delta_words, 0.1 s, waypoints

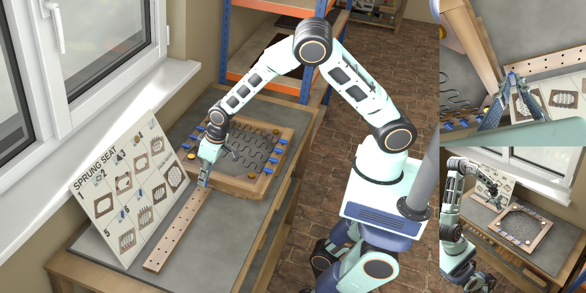R -2 985 1120, -17 98 7, -38 0 -93, 15. Base. Camera 1070, 3 60 80, 100 -5 0

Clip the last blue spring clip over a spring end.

R right 9 up 45 away 35 tipaway 0 close 7 B500499500
